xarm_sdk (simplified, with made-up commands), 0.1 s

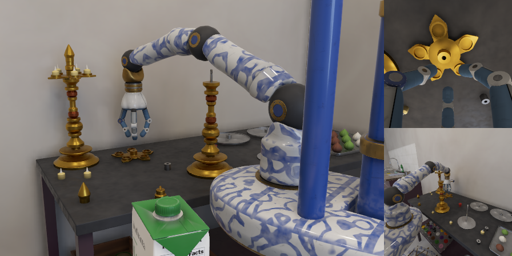R 679 -76 88, -2 1 -100, -97 -26 1, 37, tips 0 -27 147, 23 13 147, -23 13 147. Base. Camera -339 850 443, 62 -75 -24, -77 -64 0
arm.set_servo_cartesian([679.1, -76.0, 88.1, 179.3, 0.9, -75.2])
arm.set_gripper_position(221)
arm.move_thumb(0.0, -26.7, 146.6)
arm.move_index(23.1, 13.3, 146.6)
arm.move_middle(-22.6, 13.0, 146.9)
base.move(0.0, 0.0, 0.0)

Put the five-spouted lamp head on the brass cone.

arm.set_servo_cartesian([688.5, -77.5, 78.8, 179.9, 0.6, -74.7])
arm.set_gripper_position(226)
arm.move_thumb(0.0, -26.9, 146.7)
arm.move_index(23.7, 13.7, 147.0)
arm.move_middle(-23.0, 13.3, 147.0)
base.move(-0.1, 0.0, 0.0)
